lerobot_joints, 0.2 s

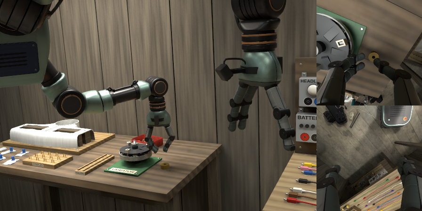R joints -30 130 108 -61 50 108, 448 -432 1121, 0 0 -100, 0 100 0, 126, tips 0 -75 146, 12 74 147, -12 74 147. L joints 22 5 76 4 -97 145, 536 279 875, 0 1 -100, 83 -55 0, 18, tips 0 18 146, 12 -17 147, -12 -17 147. Torso joints 836. Base. Camera 28 -981 1323, 37 91 -21, 92 -39 -7
{"right_j1.pos": -29.8, "right_j2.pos": 129.8, "right_j3.pos": 108.0, "right_j4.pos": -60.7, "right_j5.pos": 49.8, "right_j6.pos": 108.1, "right_grip.pos": 100, "right_thumb_x.pos": 0.0, "right_thumb_y.pos": -74.9, "right_thumb_z.pos": 145.6, "right_index_x.pos": 11.5, "right_index_y.pos": 73.6, "right_index_z.pos": 146.7, "right_middle_x.pos": -11.5, "right_middle_y.pos": 73.6, "right_middle_z.pos": 146.7, "left_j1.pos": 21.7, "left_j2.pos": 5.3, "left_j3.pos": 75.5, "left_j4.pos": 4.2, "left_j5.pos": -96.8, "left_j6.pos": 145.1, "left_grip.pos": 15, "left_thumb_x.pos": 0.0, "left_thumb_y.pos": 18.1, "left_thumb_z.pos": 145.5, "left_index_x.pos": 11.5, "left_index_y.pos": -17.4, "left_index_z.pos": 146.5, "left_middle_x.pos": -11.5, "left_middle_y.pos": -17.2, "left_middle_z.pos": 146.5, "t1.pos": 836.3, "forward.pos": 0.0, "left.pos": 0.0, "turn_left.pos": 0.0}

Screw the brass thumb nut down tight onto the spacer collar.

{"right_j1.pos": -29.8, "right_j2.pos": 129.8, "right_j3.pos": 108.1, "right_j4.pos": -60.7, "right_j5.pos": 49.8, "right_j6.pos": 108.1, "right_grip.pos": 100, "right_thumb_x.pos": 0.0, "right_thumb_y.pos": -74.9, "right_thumb_z.pos": 145.6, "right_index_x.pos": 11.5, "right_index_y.pos": 73.6, "right_index_z.pos": 146.8, "right_middle_x.pos": -11.5, "right_middle_y.pos": 73.6, "right_middle_z.pos": 146.7, "left_j1.pos": 23.1, "left_j2.pos": 3.3, "left_j3.pos": 70.3, "left_j4.pos": 2.7, "left_j5.pos": -93.3, "left_j6.pos": 158.4, "left_grip.pos": 15, "left_thumb_x.pos": 0.0, "left_thumb_y.pos": 18.2, "left_thumb_z.pos": 145.5, "left_index_x.pos": 11.5, "left_index_y.pos": -17.5, "left_index_z.pos": 146.5, "left_middle_x.pos": -11.5, "left_middle_y.pos": -16.5, "left_middle_z.pos": 146.7, "t1.pos": 836.3, "forward.pos": 0.0, "left.pos": 0.0, "turn_left.pos": 0.0}
